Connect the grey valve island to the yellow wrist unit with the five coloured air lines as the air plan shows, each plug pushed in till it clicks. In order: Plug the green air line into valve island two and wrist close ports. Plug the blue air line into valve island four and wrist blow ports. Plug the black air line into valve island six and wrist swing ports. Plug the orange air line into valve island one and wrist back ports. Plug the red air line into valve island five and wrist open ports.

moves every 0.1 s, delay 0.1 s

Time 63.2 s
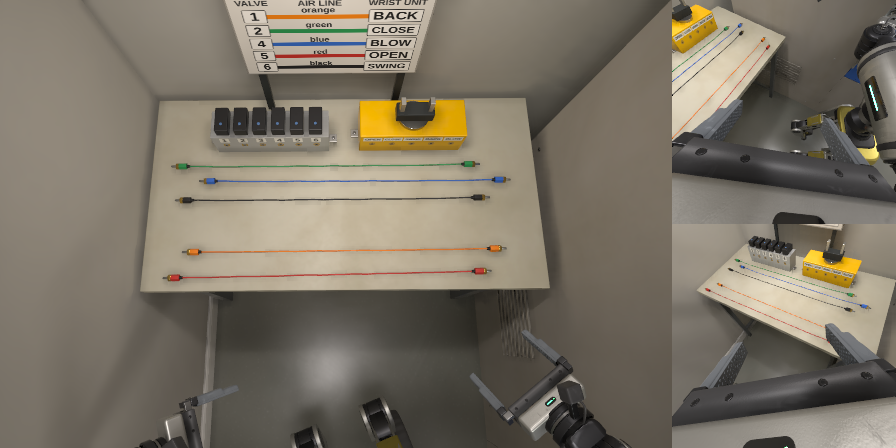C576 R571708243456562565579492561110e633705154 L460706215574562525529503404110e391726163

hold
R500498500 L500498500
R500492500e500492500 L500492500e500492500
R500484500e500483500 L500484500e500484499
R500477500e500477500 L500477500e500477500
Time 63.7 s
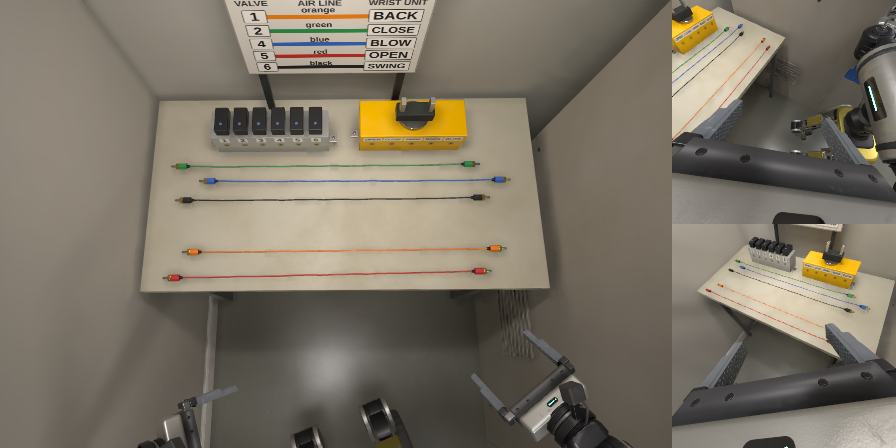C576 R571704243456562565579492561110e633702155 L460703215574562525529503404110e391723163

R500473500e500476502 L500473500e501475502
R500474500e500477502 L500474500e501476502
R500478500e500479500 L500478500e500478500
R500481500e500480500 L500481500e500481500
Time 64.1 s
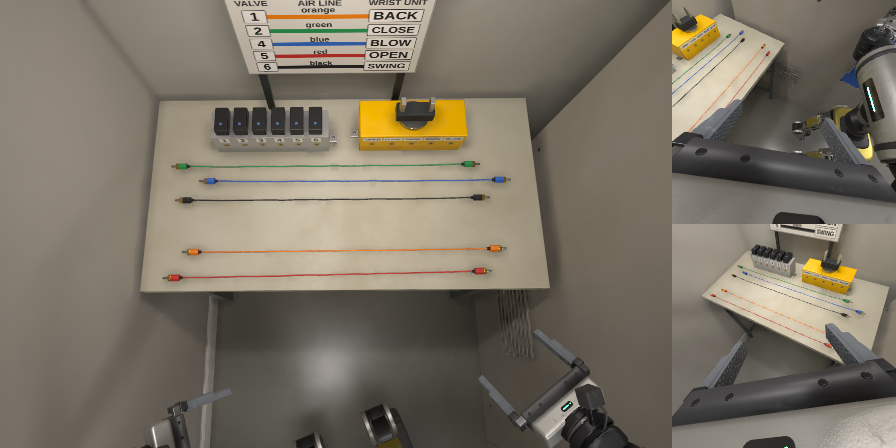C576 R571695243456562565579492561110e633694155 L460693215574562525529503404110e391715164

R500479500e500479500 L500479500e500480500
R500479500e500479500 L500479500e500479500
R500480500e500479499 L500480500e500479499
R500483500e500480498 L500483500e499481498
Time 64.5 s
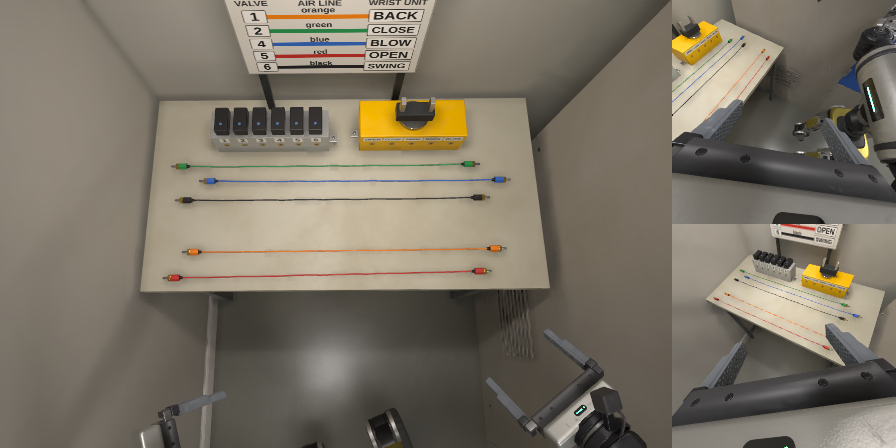C576 R571686243456562565579492561110e633685155 L460684215574562525529503404110e391706164

R500487500e500484497 L500487500e499485497
hold
hold
hold
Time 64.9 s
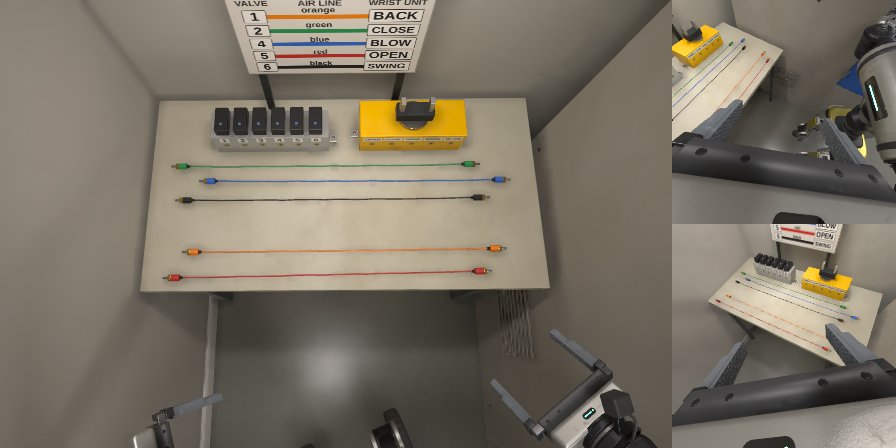C576 R571682243456562565579492561110e632679154 L460680215574562525529503404110e391700163

hold
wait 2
L501499501500500499500
L504499501500500497500
L508498502499500495500
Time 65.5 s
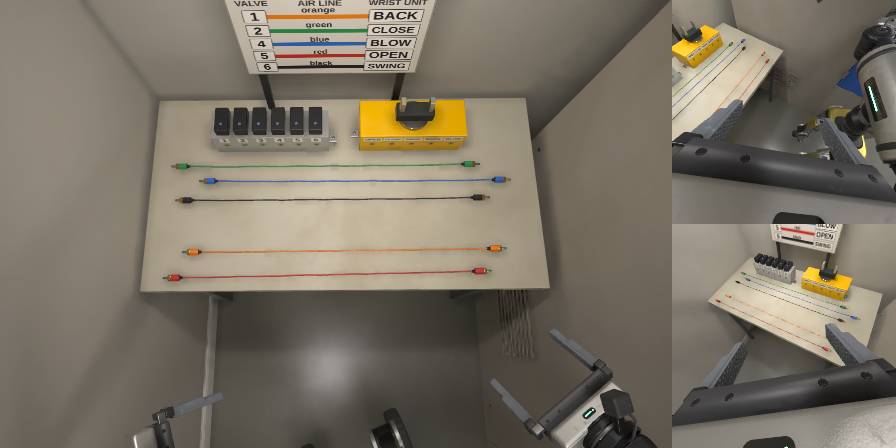C576 R571682243456562565579492561110e632679154 L461680215576561525529502404110e391700163

L511496503498500492500
L514494503498500489500
L516492504497500486500
L518490504496499483500e501511500
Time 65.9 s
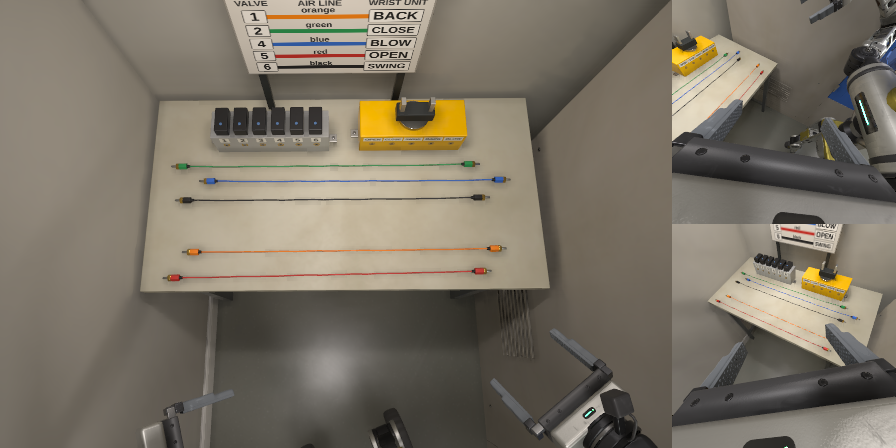C576 R571682243456562565579492561110e632679154 L466677217584549523529494404110e392704165

L519488506495499480500e501512499
L519485506494499477500
L517482507492498475500
L514479509491498473500
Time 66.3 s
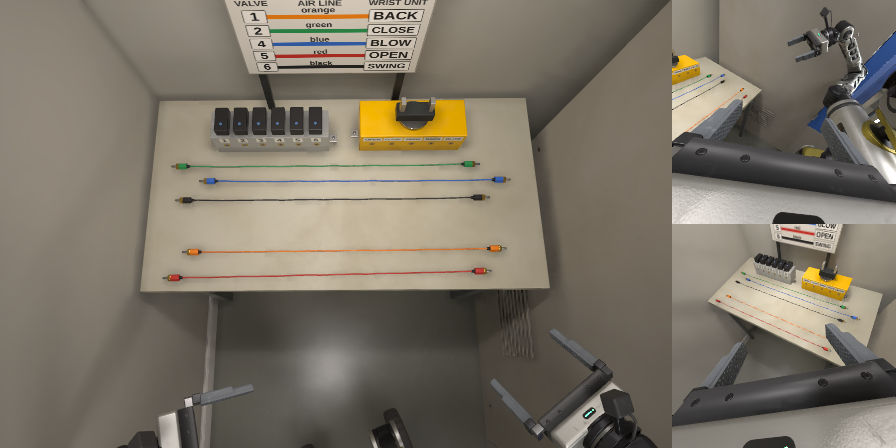C576 R571682243456562565579492561110e632679154 L473672219594526521527479406110e392708165

L511478511489497471500
L506477513487497468500e506522499
L499477516485496466500
L492478520483495465500
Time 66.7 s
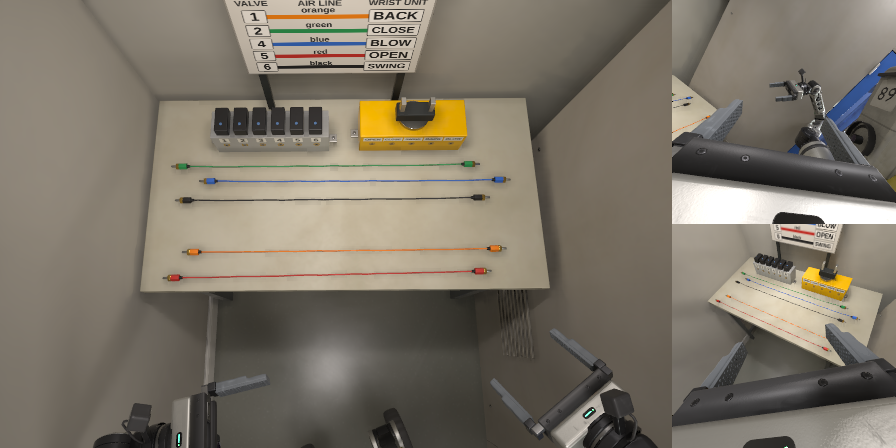C576 R571681243456562565579492561110e632679154 L477663224596488524516453413110e395717166

L485482523482495464500
L477487527480495463500
L470495530478494462500
L464504532476493462500
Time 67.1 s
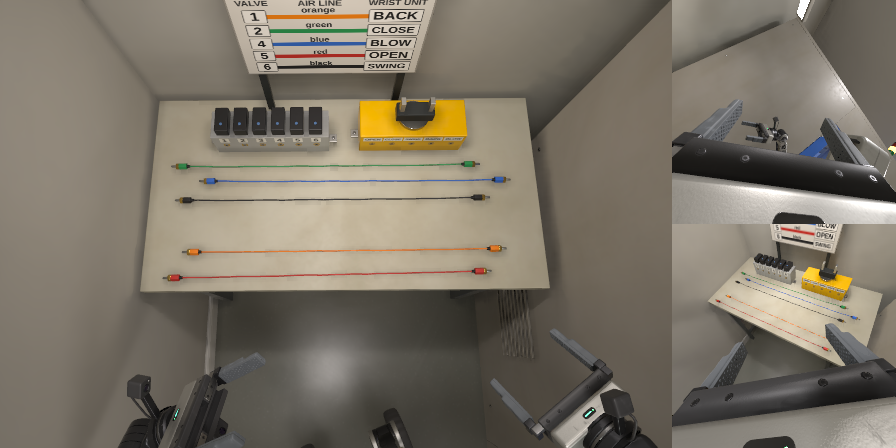C576 R571682243456562565579492561110e632679154 L470656234576450540489428431110e399728165

L460515534475492461500
L457526534474492461500
L456538533473492462500
L456550529472491463500
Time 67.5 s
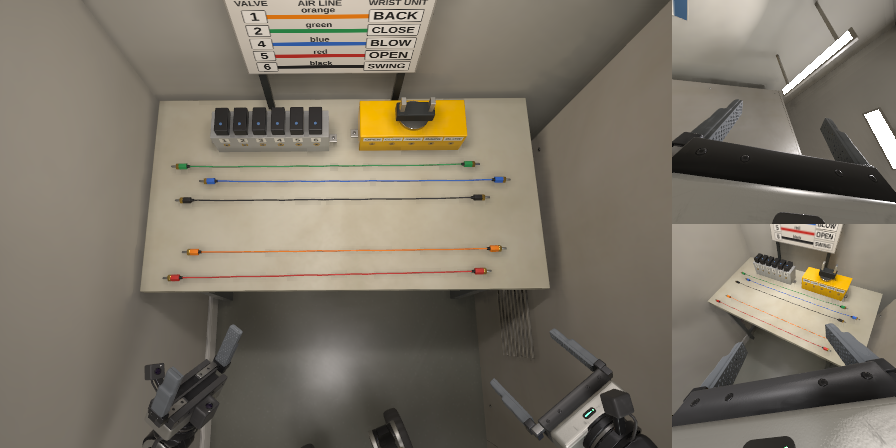C576 R571681243456562565579492561110e632679154 L453664249537438569451423458110e404740160

L459561524471490464500
L463569517471489466500
L468576510472489468500
L474580503472489469500
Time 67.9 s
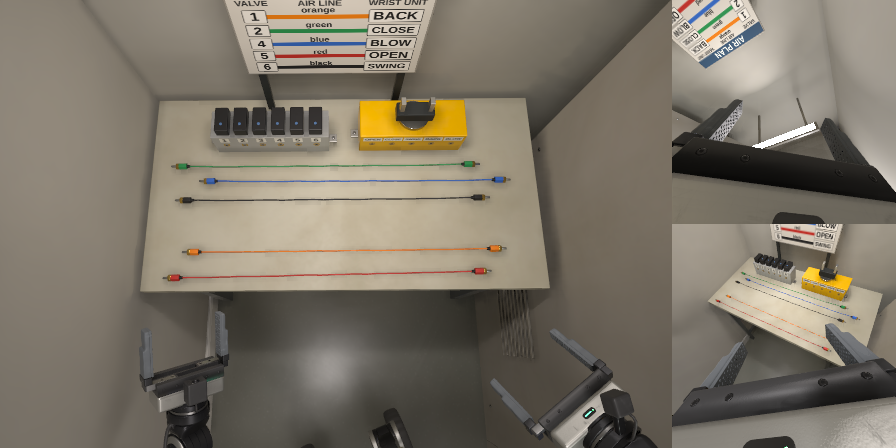C576 R571681243456562565579492561110e632679154 L436691258499465594421444478110e410749153

L480582495472489471500
L487581487472489473500
L492578480473489476500
L497573475474489478500e513510484
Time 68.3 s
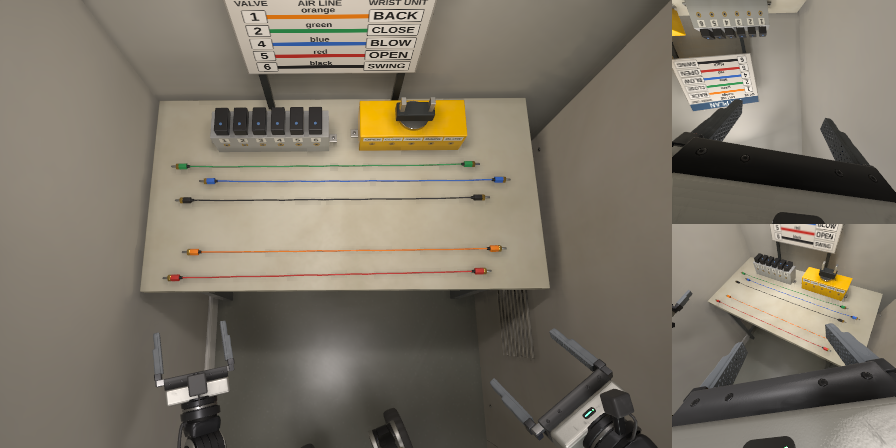C576 R571681243456562565579492561110e632679154 L429725255478510597406473481110e418757145

L501567471476490480500e511508485
L504560469477491483500
L506553468479492485500
L507545468481492487500
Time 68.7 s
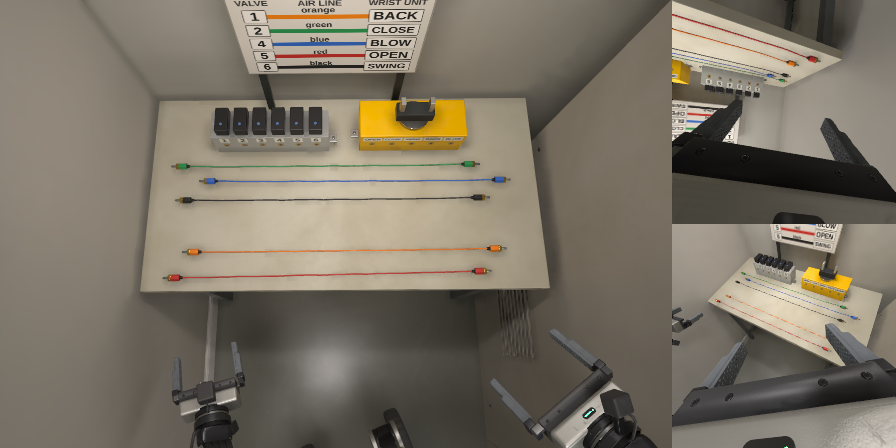C576 R571681243456562565579492561110e632679154 L429753242473549583404491474110e423761138

L508537470483493489500
L508530473486495491500
L507524477488496493500
L505518482491497495500
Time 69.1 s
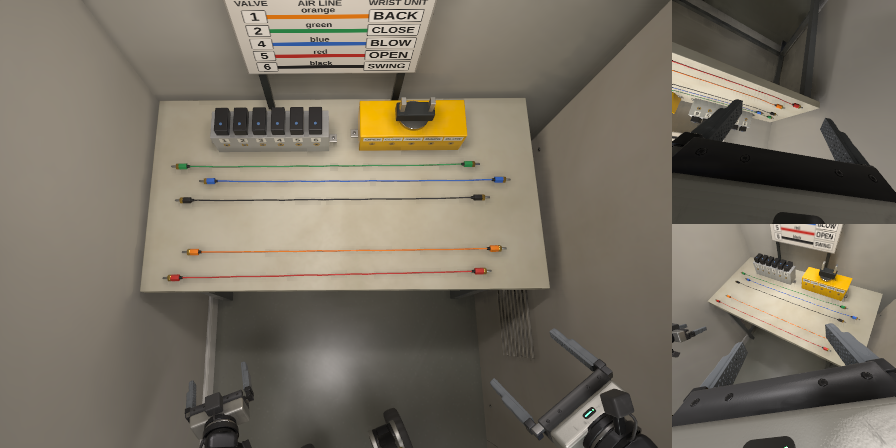C576 R571681243456562565579492561110e632679154 L433768229476570567406499466110e428764132

L504511488494498497500
L502506493496499498500
hold
hold
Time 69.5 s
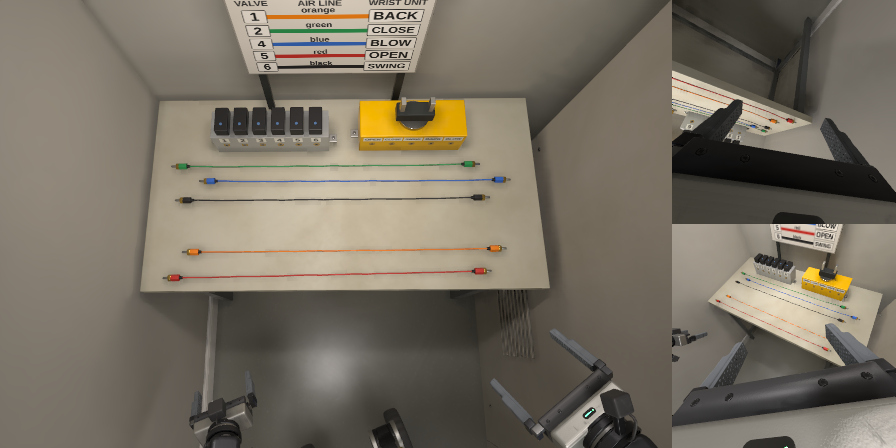C576 R571681243456562565579492561110e632679154 L434773225477577560407500464110e429764130

hold
B505500500
B516500500
L500501501 B532500500
B546500500
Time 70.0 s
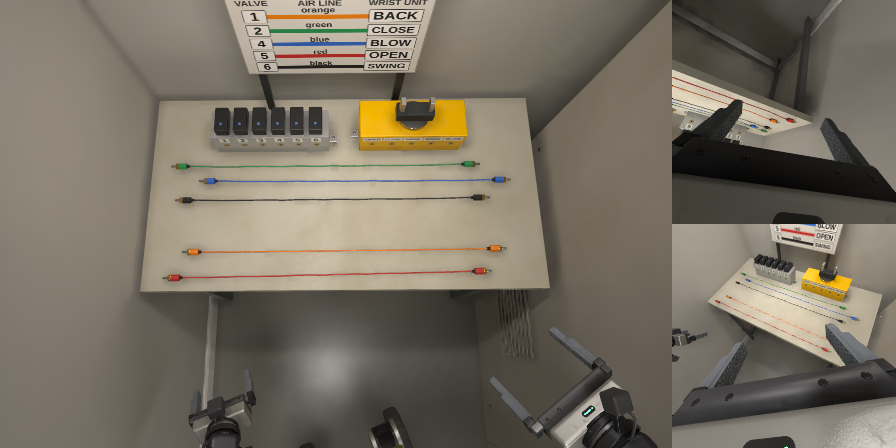C576 R570681245456562565579491561110e631679157 L433772227477577560407500464110e428764133

B555500500
B558500500
B555500500
B547500500
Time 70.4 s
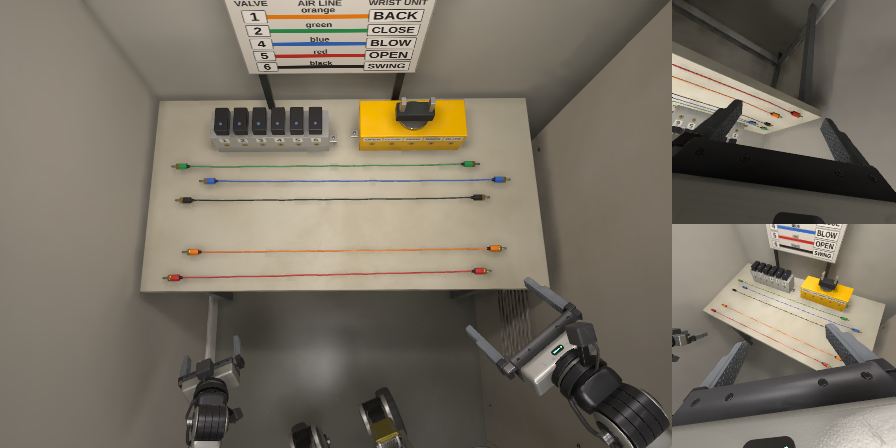C576 R562682266456562565579492561110e624679177 L425773248477577560407500464110e420764153

B536500500
B521500500
hold
hold
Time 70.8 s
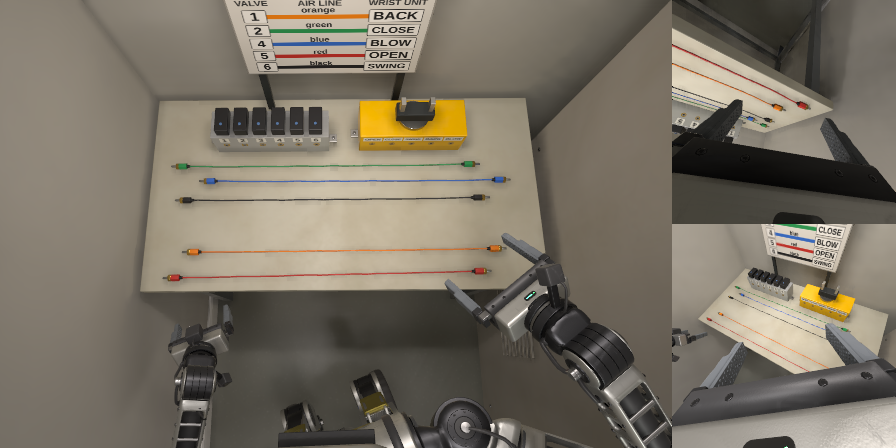C576 R556682282456563565579492561110e618679192 L419773263477577560407500464110e414764169

hold
hold
hold
hold
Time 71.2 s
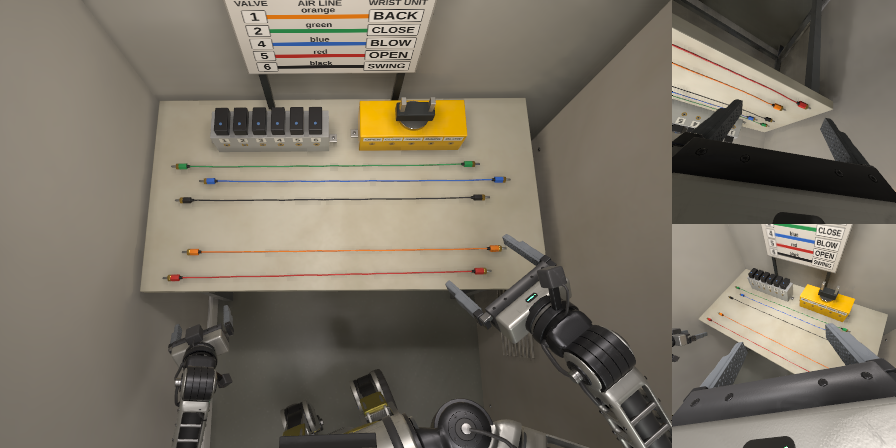C576 R556681281456562565579492561110e618679192 L419773262477577560407500464110e415764168

hold
hold
R496500502500499502500
R491499504500498505500
R484498506499497509500
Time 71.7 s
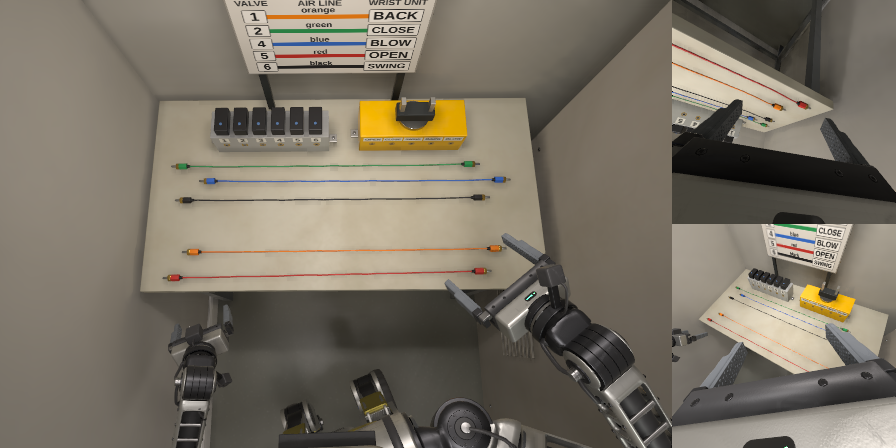C576 R555681281455562565578492561110e618679192 L419773262477577560407500464110e415764168

R477496508498496512500e503497516
R470495509497495516500e504497519
R465493511496495521500e504499523
R462491512494495525500e505502528
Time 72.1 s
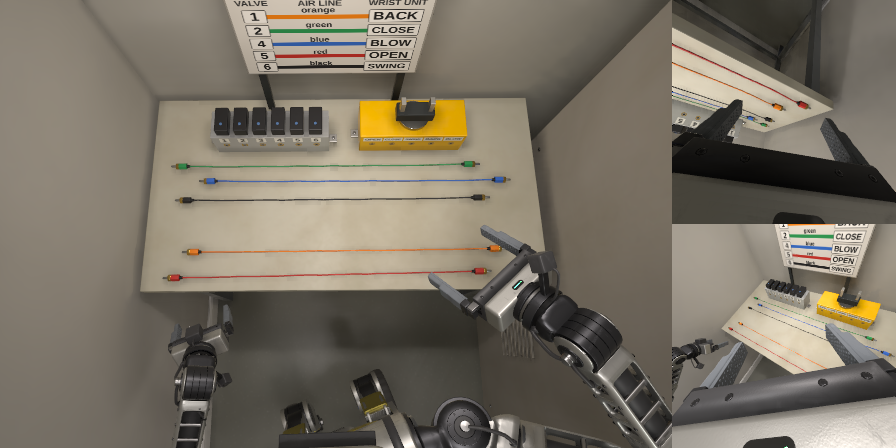C576 R546680284442554560575507566110e619678199 L419772262477577560407500464110e415764168

R460489512492495528500e504503532
R459488513490496531500
R461487514486497534500
R464486517483498536500
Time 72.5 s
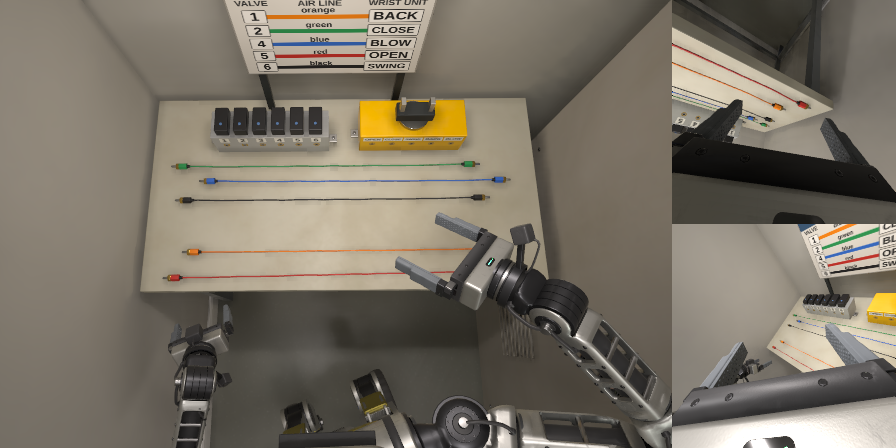C576 R529676290420532551560543567110e621679212 L419772262477577560407500464110e415764168

R468488521480500537500
R473492525477502538500
R479497528473503538500
R485504532471505537500
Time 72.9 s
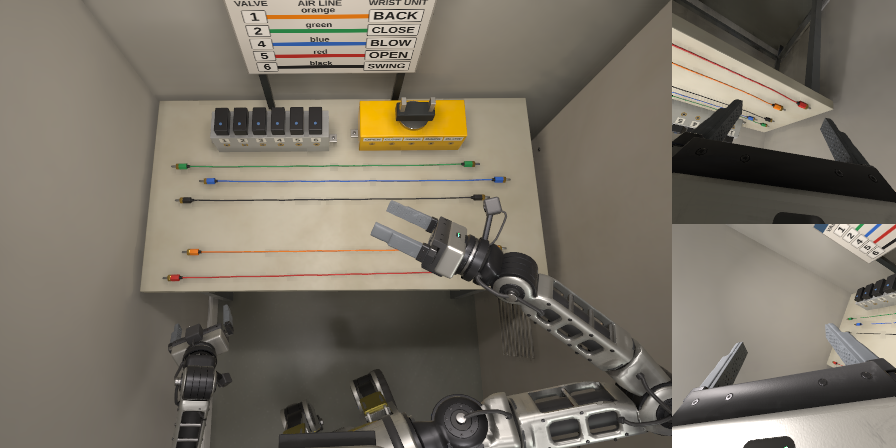C576 R514671300411495546518588544110e620687235 L419773262477577560407500464110e415764168

R490514536469508535500
R493525536467510533500
R496536535466511531500
R498546532466512528500
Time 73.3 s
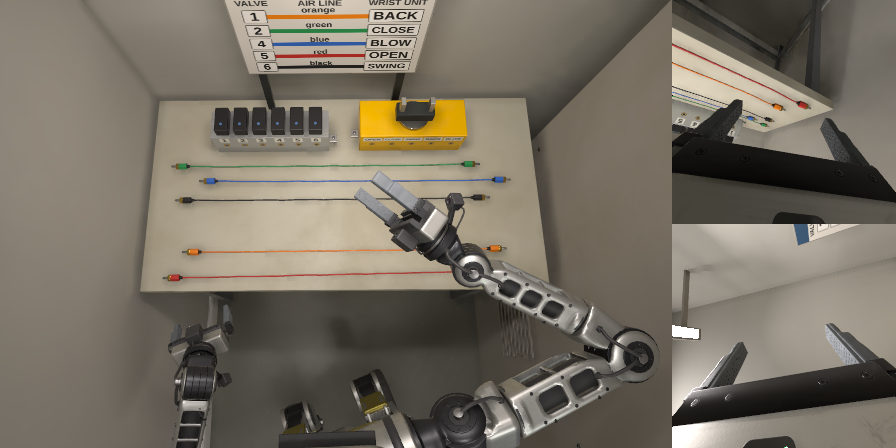C576 R510678315425478563472596500110e614700249 L419773262477577560407500464110e415764168

R499553527466513525500
R499558520467513521500
R500561513469513517500
R500561506471513514500
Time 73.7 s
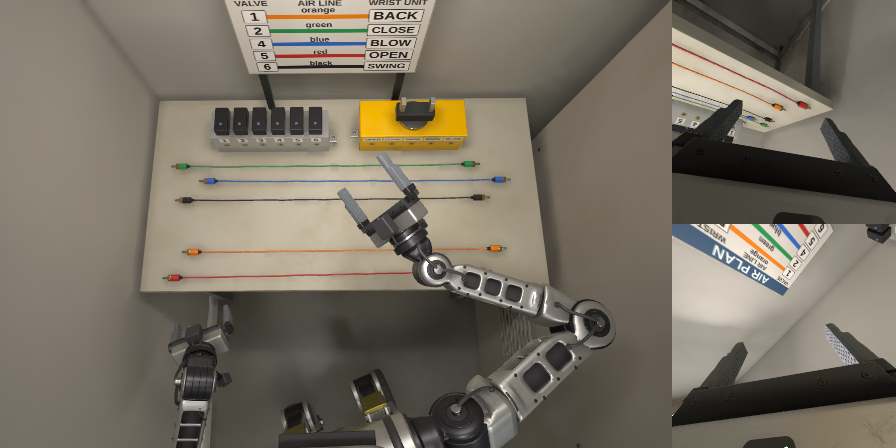C576 R510698325443488581441574470110e609710256 L419773262477577560407500464110e415764168

R499558500474513511500
R499553495477511509500
R499546492480510507500e487519504
R499537492484508505500e489514504
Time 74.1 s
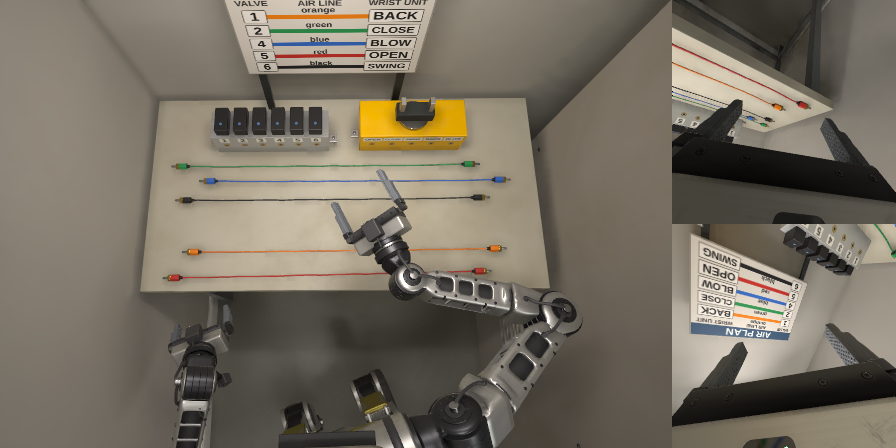C576 R509723325459513590422547458110e602723259 L419773262477577560407500464110e415764168

R499528492488506503500
R500520494491504501500
R500511496495502500500
R500504499498501500500
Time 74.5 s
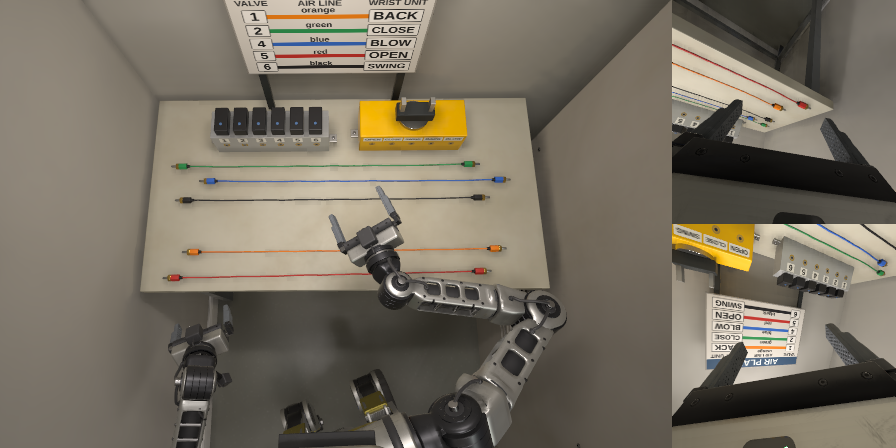C576 R509735322467528590416535458110e598728260 L419773262477577560407500464110e415764168

R500501500
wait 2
R500500500
R499502499499500500500
R496507496497501501500e494511498
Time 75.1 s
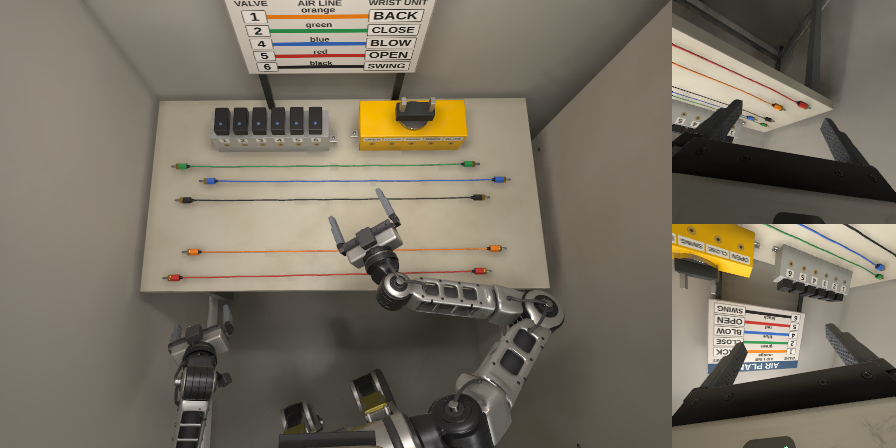C576 R509737322467530590416534458110e598728261 L419773262477577560407500464110e415764168

R492514491494501502500e489522495
R490522487490502502500e484531491
R491528483487504503500e479538486
R493533480484505503500e476542478
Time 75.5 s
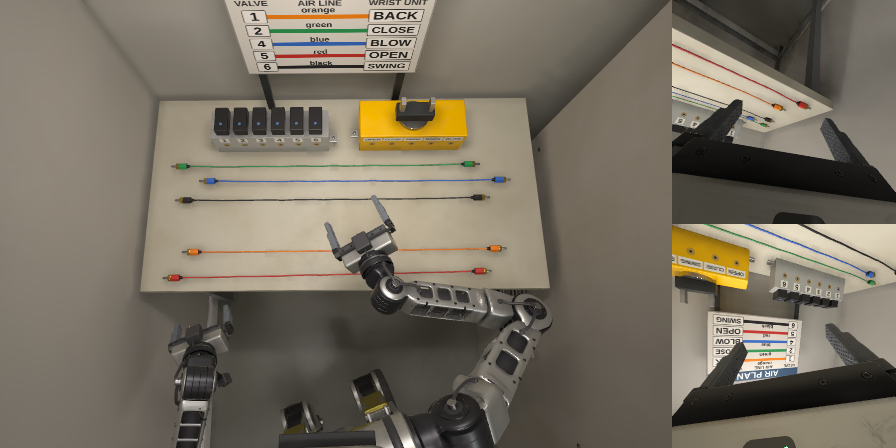C576 R506742318468537587414528457110e594736259 L419773262477577560407500464110e415764168

R496538476481505503500e475543471
R501540474479506502500e475541465
R504540473479506501500e475536462
R506536473480506501500e478529462
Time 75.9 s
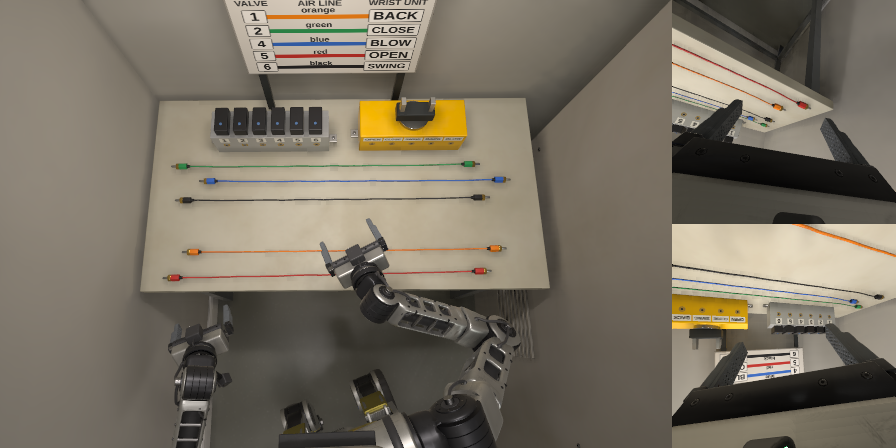C576 R505758309472558577410513458110e583754247 L419773262477577560407500464110e415764168

R507531475483505501500e482521466
R506523481487504501500e487514474
R504513489492502500500e492508485
R502505496
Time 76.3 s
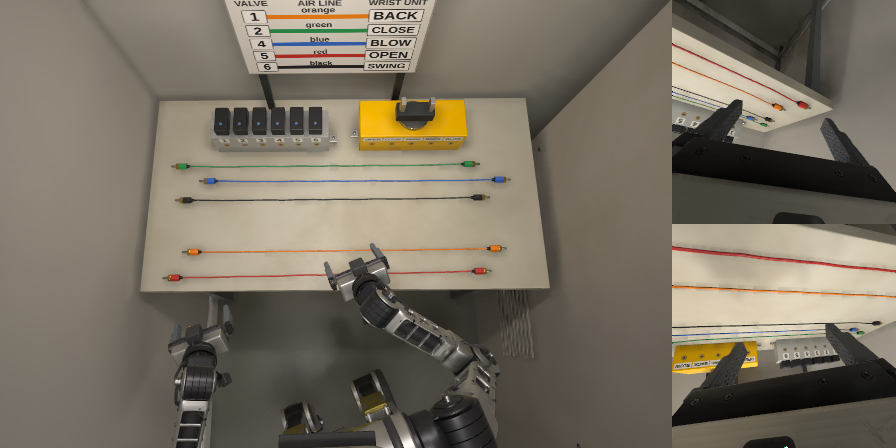C576 R507771298476575562407501463110e576763233 L419773262477577560407500464110e415764168

hold
R500500500
hold
B499500499
B499500492
B500500479
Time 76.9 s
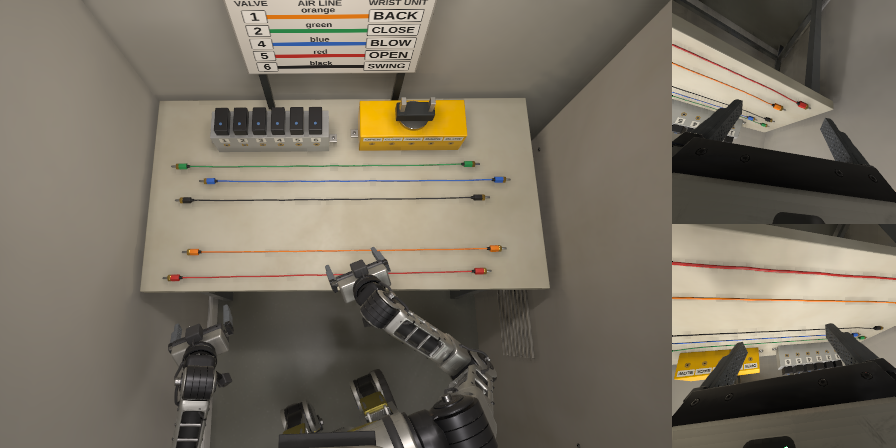C576 R508772297477577560407500463110e575764231 L419773262477577560407500464110e415764168

B500500464
L501500501 B500500451
R501500500 B500500440
B500500432
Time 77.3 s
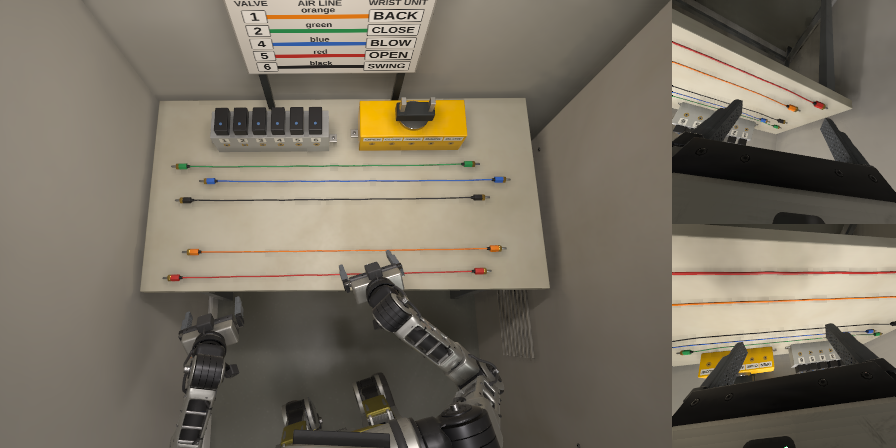C576 R519772296483577562404500472110e579764224 L427773270483577562404500473110e414764177

R501500500500501500500 B500500427
L501500500 B500500426
B500500429
B500500436
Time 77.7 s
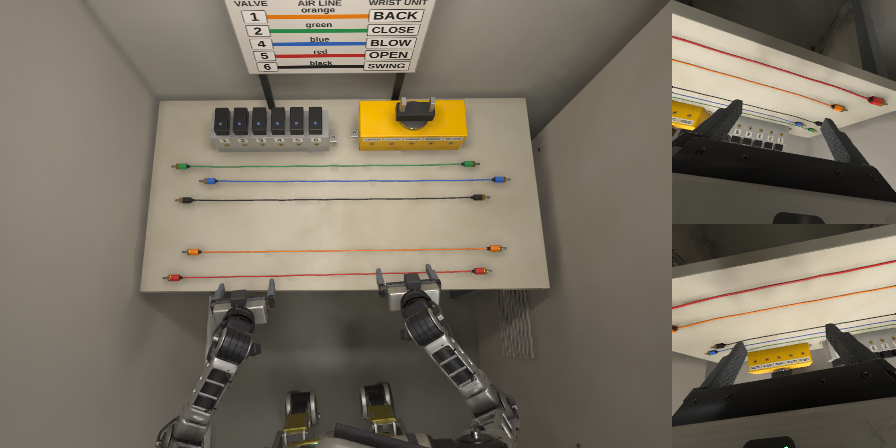C576 R543772290496577564400500494110e586764206 L448773284496577564400500494110e415764195

B500500445
L499500500 B500500456
R499500500 B500500470
L499500500 B500500485
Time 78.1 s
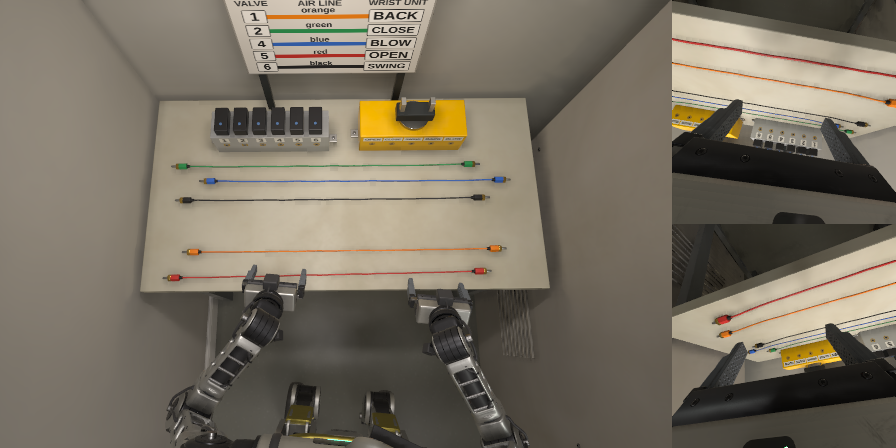C576 R561772281508577564401500512110e589764190 L467773292508577564401500512110e419764211

R499500501500499500500 L499500500 B505500498
R499500501 L499500500 B516500507
R500501501500500500500 B531500513
B544501517
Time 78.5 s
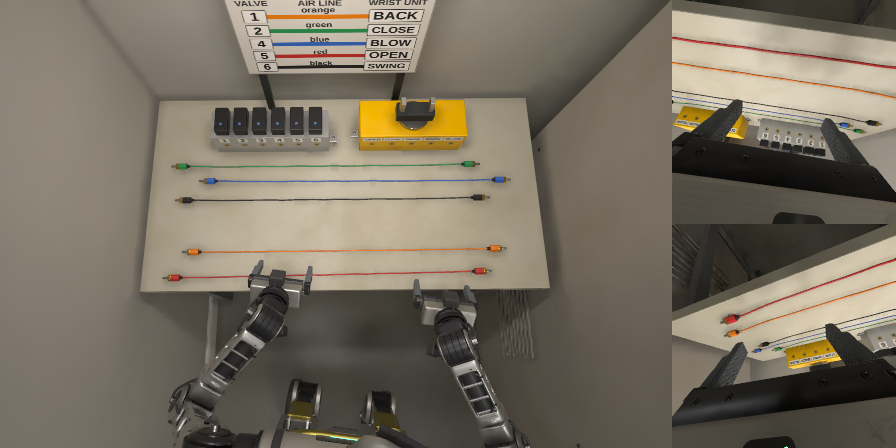C576 R562772282508576564401500512110e590764193 L468772294508577564401500513110e419764214

B554501520
B560501522
B561501522
R500500501 L500500500 B558501521
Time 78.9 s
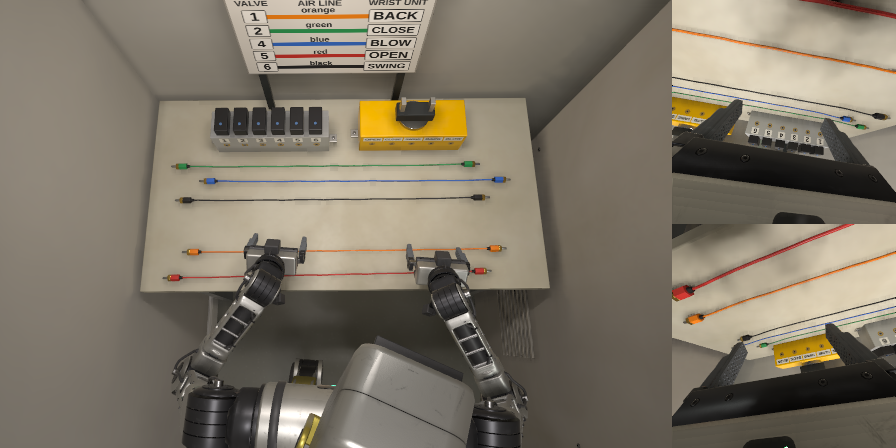C576 R558772307504577564400500507110e591764219 L464772314505577564400500507110e419764230

B551501519
B541501516
B529501511
B514500506
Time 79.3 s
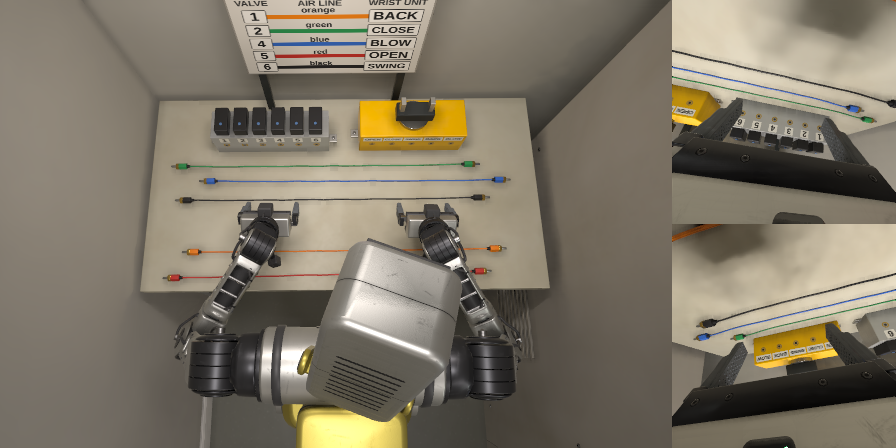C576 R553773335500577564400500500110e591764250 L458773335501577564400500501110e419764250

hold
hold
hold
hold
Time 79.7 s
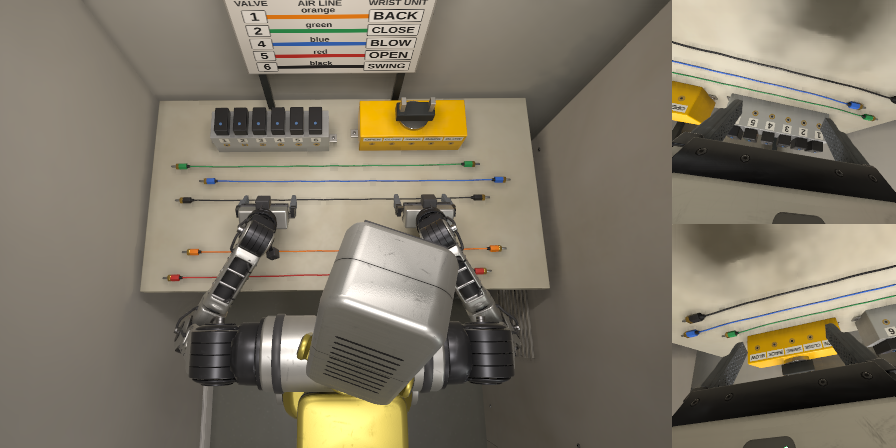C576 R552772337500577564400500500110e591764251 L457772336500577564400500500110e419764250

hold
L500500500
hold
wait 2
R503501502500503500460 L495501503500497500460
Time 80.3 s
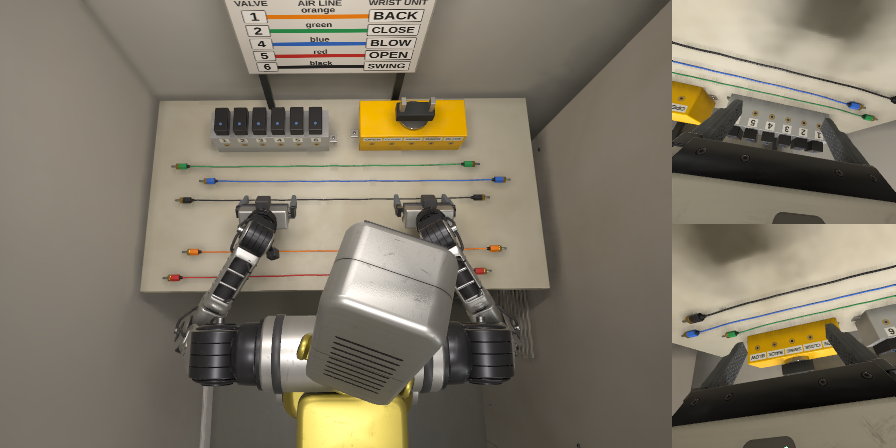C576 R552772337500577564400500500110e591764251 L457773337500577564400500500110e419764250

R506502505500506500460 L489502505499493499460
R508503507499509501460 L484504508499489499460
R510505508499511501467 L481504510499487499466
R513506511499513500500 L477505511499485499500
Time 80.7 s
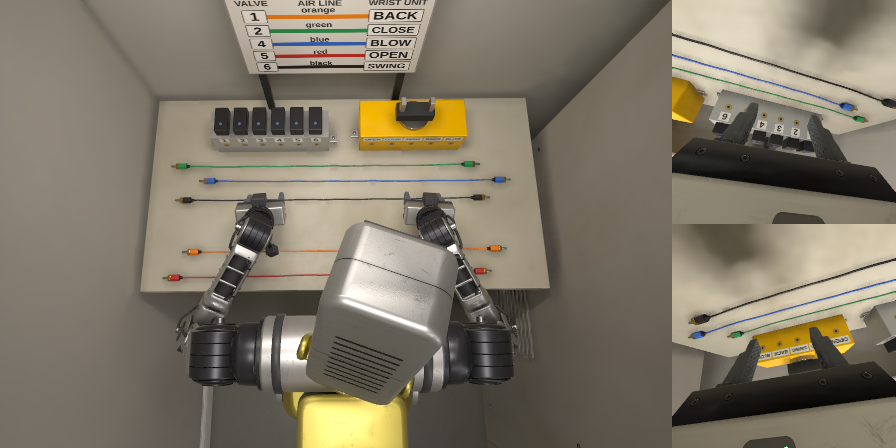C576 R554773339504577564400499508056e589765252 L453773339495577563400501491058e420765251

R515506513499515500500 L474506512499483499500
R515506513499516501500 L473506513499483499500
R515506512500516501500 L473506513499482499500
R515506512499516500500 L473506513498482499500
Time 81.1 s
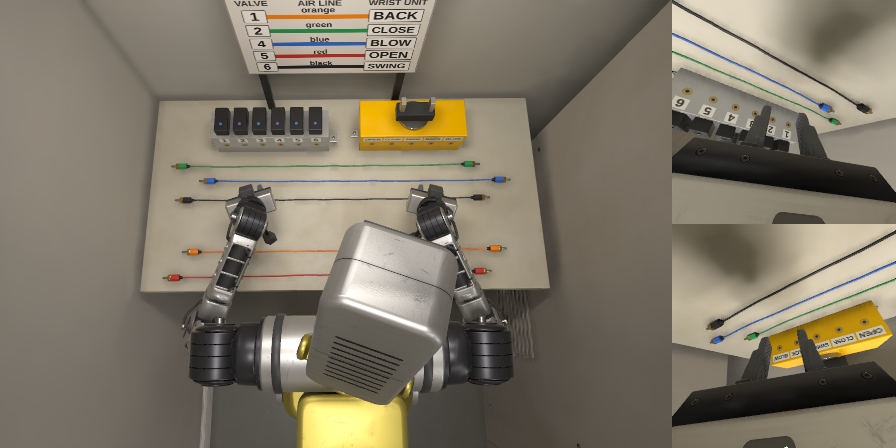C576 R560776344517578560404499528037e584766256 L443776344482579559405502468036e423766254

R516506512499517500503 L473506513498482499503
R515506513499517501500 L473506513499482499500
R515506512499516501500 L473506512499482499500
R515506512499516501500 L473506512499482499500
